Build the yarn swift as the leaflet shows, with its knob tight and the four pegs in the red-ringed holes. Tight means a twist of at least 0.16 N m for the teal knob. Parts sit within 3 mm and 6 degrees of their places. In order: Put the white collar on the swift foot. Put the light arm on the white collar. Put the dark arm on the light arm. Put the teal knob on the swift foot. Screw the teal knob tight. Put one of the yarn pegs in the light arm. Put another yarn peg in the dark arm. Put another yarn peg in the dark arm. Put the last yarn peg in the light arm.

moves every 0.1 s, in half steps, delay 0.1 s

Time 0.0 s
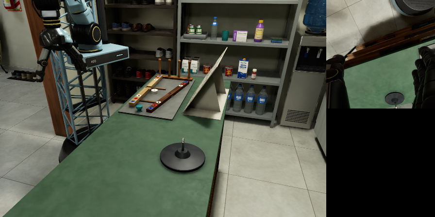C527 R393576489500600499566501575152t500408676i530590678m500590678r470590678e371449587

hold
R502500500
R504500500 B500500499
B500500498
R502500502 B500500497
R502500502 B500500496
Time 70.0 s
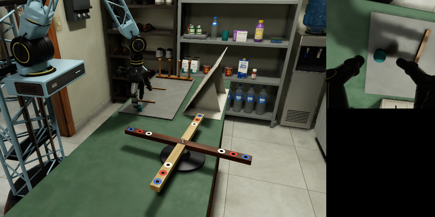C527 R469625525500600500521500598071t500452676i530624657m500546678r470623659e412456509

hold
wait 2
R502500498
R504500498
R506500498500502500500
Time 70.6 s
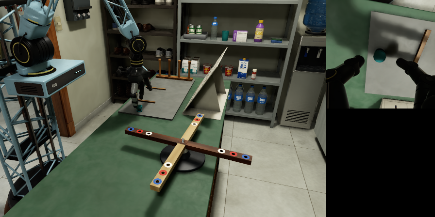C527 R470625525500600500521500598071t500452676i530624657m500546678r470623659e413456509

R506500498
R506500498
hold
hold
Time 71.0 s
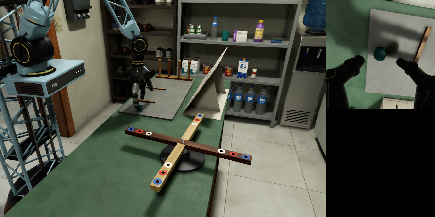C527 R471625525500600500522500597071t500452676i530624657m500546678r470623659e413456509

hold
R498506500t500504500m500497500r500502498
R496516498t500507500m500493500
R496530498t500510500m500490500
R496536500t500511500m500489500
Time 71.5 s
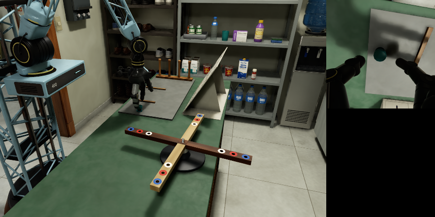C527 R470628525500600500522500598059t500457676i530624657m500540678r470622659e416458509

R498532500t500512500m500489500
R498522500t500512500m500488500
Rm500493500
R500502500t500504499i500499502m500495499r500502498
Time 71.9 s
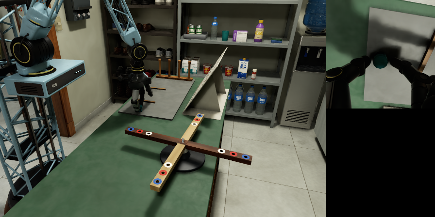C527 R470633525500600500522500598033t500470676i530624657m500527678r470622659e420461509

Rt500501500i500501500m500499500r500503497
hold
Rt500505499i500498502m500493498r500502498
Rt500510497i500494505m500486496r500498502
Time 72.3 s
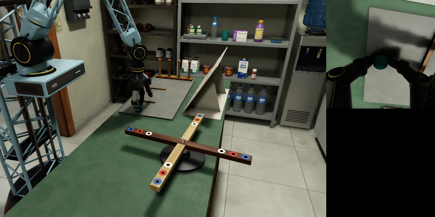C527 R470633525500600500522500598032t500471676i530625657m500526678r470621660e420461509

R500498500t500512496i500491508m500483494r500494505
R500492500i500492506r500492506
R500482498t500511497i500492506m500483495r500492506
R504464492500498500500i500492506r500494504
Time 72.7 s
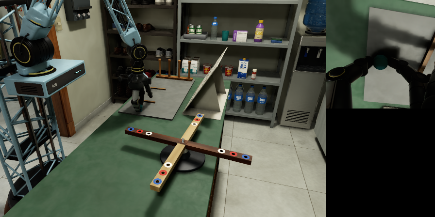C527 R470631525500600500522500598028t500473675i530614665m500524677r470613667e418460509

R509448480500496500500i500492505r500494504
R520442459500490500500i500492505m500483494r500494504
R531444440500486500500i500494504r500494504
R540456422502482502500i500493504
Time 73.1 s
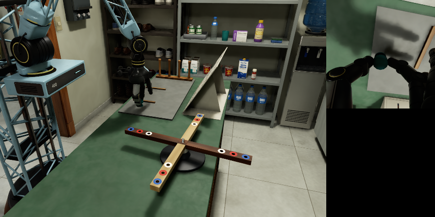C527 R474620517501600500516500599028t500473675i530605672m500524678r470606671e409455504

R547468410502478502500i500496502r500498501
R549480402500478500500
R551486403500478500500i500498501
R549488404500476500500i500497501r500498501
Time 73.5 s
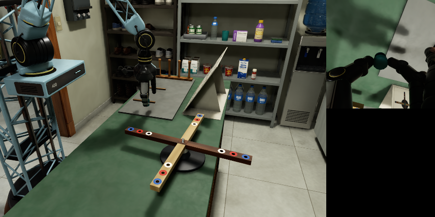C527 R484614497500600500499500600028t500473675i530601674m500524678r470604673e408458491

R551488401500476498500
R551488403500478498500i500497501r500498501
R549488402498478500500i500496501r500498501
R549488402498476500500
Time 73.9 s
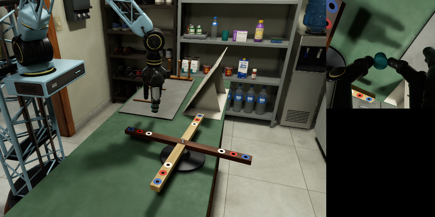C527 R493612478500600501484499599028t500473675i530597675m500524678r470602674e409464478

R551488403500476498500
R551488403500478498500
R549488402498478498500
R549488402498476498500
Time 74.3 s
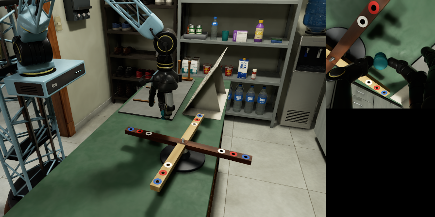C527 R505609454500600500464499593028t500473675i530594676m500524678r470601674e411473467

R549490404500476500500
R547498412500478500500
R540506424498480498500
R527512445498484498500
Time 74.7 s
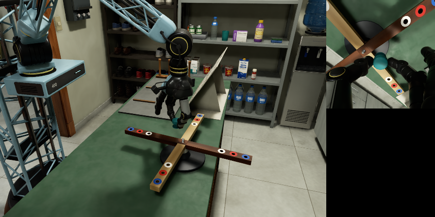C527 R514608437499600501450499587028t500473675i530594676m500524678r470601674e415484457

R518514467498488498500
R509512486498492498500
R502506496
hold
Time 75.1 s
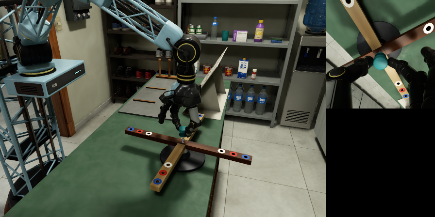C527 R517611430500600500443500582028t500473675i530594676m500524678r470601674e417488454

hold
R500500500
hold
hold
R500504500
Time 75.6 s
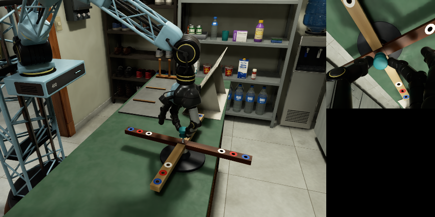C527 R517611430500600500444500583028t500473675i530594676m500524678r470601674e417488454

R502506500
R502508500
R500508500
R500510500
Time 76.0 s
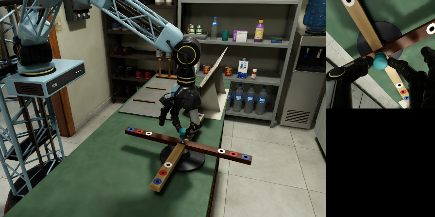C527 R517612430500600500444500583028t500473675i530594676m500524678r470601674e417489454

R500510500
R500510500
R500510500
R500512500
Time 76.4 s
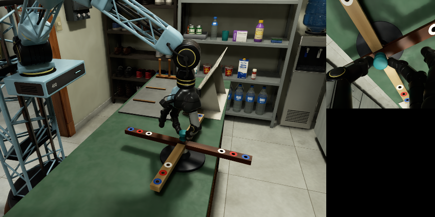C527 R517615430500600500444500583028t500473675i530594676m500524678r470601674e418490453

R500510500
R500506500
R500500500
hold
hold
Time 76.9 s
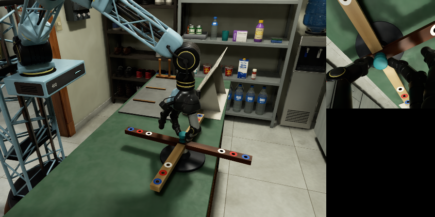C527 R517616430500600500444500583028t500473675i530594676m500524678r470601674e418490453

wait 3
R502500500500522500500
R502500500500550500500
R502500500500574500500t500510497m500484495r500498500
R500500500500588500500t500509497m500485495
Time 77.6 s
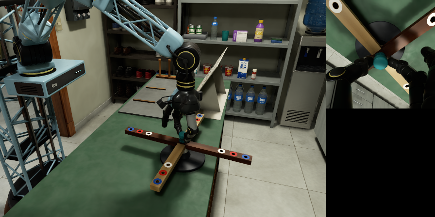C527 R517616430500600500473500596028t500473675i530594676m500524678r470600674e420489456

R500500500498594502500r500498501
R502500500498596502500r500496502
R502500500500598500500
R500500500500598500500
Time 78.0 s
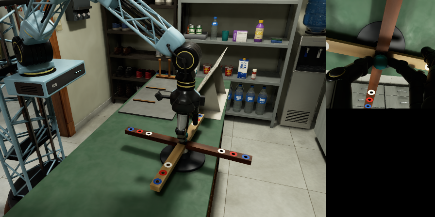C527 R517616430500600500543500590028t500473675i530594676m500524678r470596676e424486464

R500502500498596502500
R502502500498596502500
R500500500500596500500
R500500498500596500500
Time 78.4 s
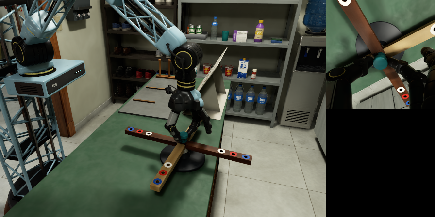C527 R517616430500600500595499531028t500473675i530594676m500524678r470595676e429484472

R500502500498596502500
R500502500498596502500
R500502500500596500500
R500502500500596500500m500487496
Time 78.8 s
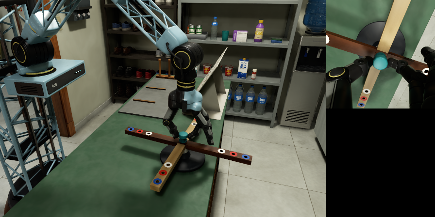C527 R517616430500600500595500469028t500473676i530594676m500524677r470595676e433483479

R500502500500596502500
R500502500500596502500
R500502500498596502500
R500502500498596502500
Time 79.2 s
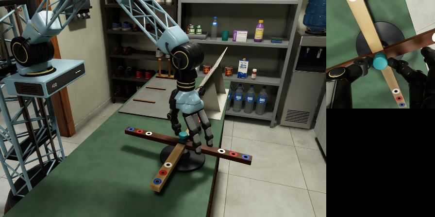C527 R517616430500600500551500414028t500473676i530594676m500524677r470595676e438484487

R500502500500596500500
R500502500500596500500
R500502500500596502500
R500502500500596502500
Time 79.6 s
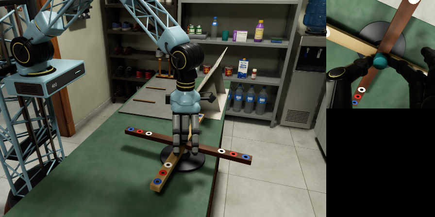C527 R517616430500600500472500404028t500473675i530594676m500524677r470595676e442486494

R500502500500596500500
R500502500498596500500
R500502500498596502500
R500502500500594502500
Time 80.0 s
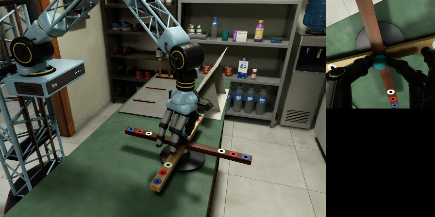C527 R517616430500600500421500439028t500473675i530594676m500524678r470595676e447488502

R500502500500594502500
R500502500500594500500
R500502498500578500500
R500502498500542500500
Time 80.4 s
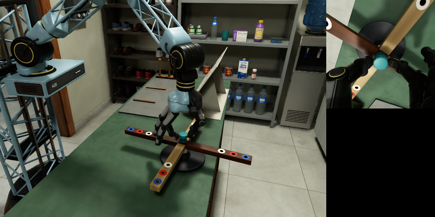C527 R517616430500600500400500500028t500473675i530594676m500524678r470595676e451492508

hold
hold
R502502500500490500500t500508498m500488496
R502502500500482500500t500503499m500495498
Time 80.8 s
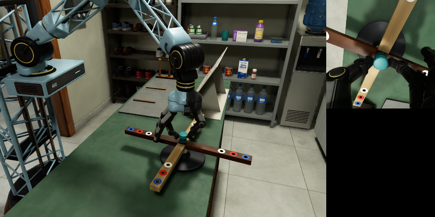C527 R517616430500600500400500504028t500473675i530594676m500525678r470595676e451492508

R500502500500472500500t500499500m500499500
R500502500500460500500m500500501
R500502498500438500500t500499500m500500501
R500502500500418500500t500499500m500500499
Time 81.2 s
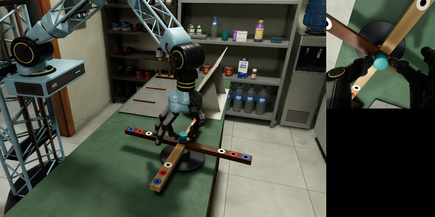C527 R517616430500600500404500474032t500472675i530594676m500527679r470595676e450491505

R500498500500408498500t500497500i500504498m500502499r500504498
R500498500502406498500t500496500m500503499
R500498500502404500500t500497500
R500500500500404500500t500499500i500511495r500511494
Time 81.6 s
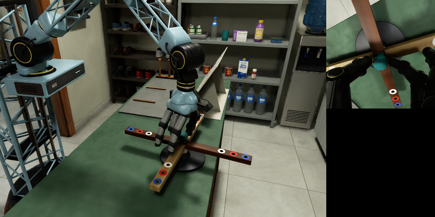C527 R517616430499600500451500413038t500468676i530598674m500529677r470599674e445488498

R500498502500404498500i500514492r500516490
R498498500502404498500i500519488r500516490
R500500500502404500500i500516489r500514490
R500500500502404500500t500499500i500512491r500511492
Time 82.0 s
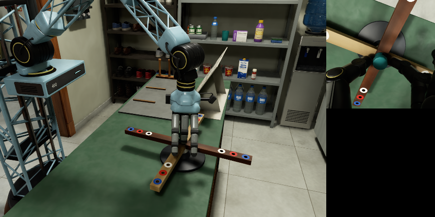C527 R517616430500600500521500402038t500468676i530619661m500530677r470618662e441485491

R500500502502404498500i500507495m500500501r500508494
R500498500500406498500
R500500500500406498500
R500500502502404500500r500501499
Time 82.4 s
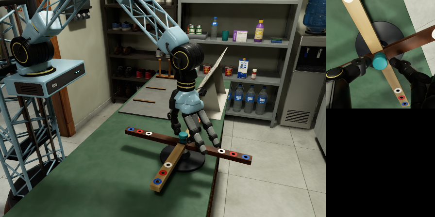C527 R517616430500600500574499433039t500468676i530624657m500530678r470624658e436484484

R498500500502404500500r500501499
R498500500500404500500
R500500500500404498500i500500499
R500500500502404500500r500502498
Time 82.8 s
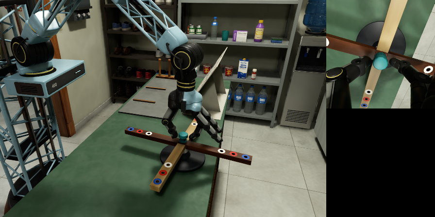C527 R517616430500600500600500509039t500468676i530623658m500530678r470623658e431484476

R498500498502406500500i500501499
R500500500500406500500
R500498500500404498500
R500500500502404498500
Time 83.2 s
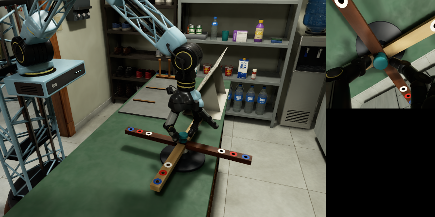C527 R517616430500600500575500566039t500468676i530625656m500530678r470623659e427485469

R498500500502404500500
R500500500500404500500
R502500500500404500500
R500500500502406500500
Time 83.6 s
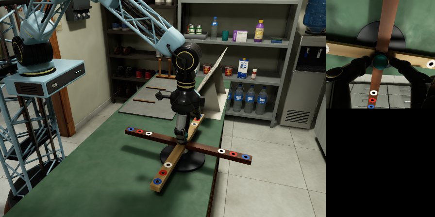C527 R517616430500600500513500599039t500468676i530625657m500530678r470623659e423487461

R500500500502406498500
R500500500500408498500
R498500500500420500500
R500500500500454500500
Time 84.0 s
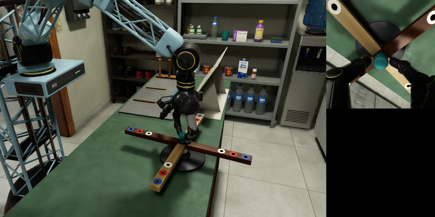C527 R517616430500600500445500583039t500468676i530625657m500530678r470623659e419490454

hold
hold
hold
hold
hold
